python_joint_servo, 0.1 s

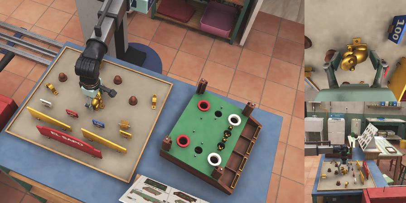R joints 82 90 108 108 0 -90 -82, 140 -670 31, 0 0 -100, -1 -100 0, 79. Torso joints 628. Base. Camera 562 -1203 1147, -16 48 -86, 93 37 4
arm.servo_j([1.438, 1.573, 0.108, 0.108, 0.001, -1.574, -1.429])
arm.gripper.move(0.079)
torso.move(0.628)
base.move(0.000, 0.000, 0.000)

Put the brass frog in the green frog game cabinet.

arm.servo_j([1.439, 1.568, 0.108, 0.108, 0.001, -1.569, -1.430])
